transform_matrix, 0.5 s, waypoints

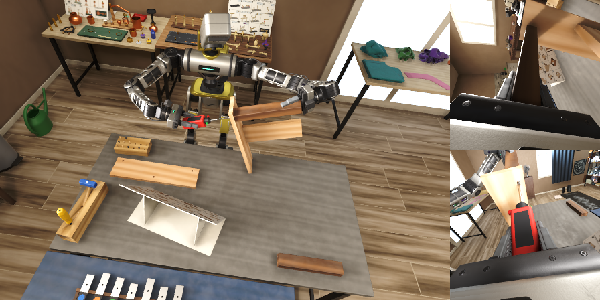R 528 10 1095, 0 98 -17, 100 0 3, 42. L 509 380 1228, 39 -86 -32, -3 33 -94, 36. Base. Camera 1331 177 1921, -63 -2 -78, -12 99 8
right matrix: -0.032 0.999 0.002 0.528 0.174 0.003 0.985 0.010 0.984 0.032 -0.174 1.095; gripper: 0.042
left matrix: -0.919 -0.029 0.394 0.509 -0.381 0.333 -0.862 0.380 -0.106 -0.942 -0.317 1.228; gripper: 0.036
base: 0.000 0.000 0.000

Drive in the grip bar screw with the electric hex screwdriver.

right matrix: -0.005 1.000 -0.010 0.525 0.165 0.011 0.986 0.020 0.986 0.003 -0.165 1.100; gripper: 0.032
left matrix: -0.923 0.004 0.384 0.509 -0.360 0.336 -0.870 0.371 -0.132 -0.942 -0.309 1.228; gripper: 0.000
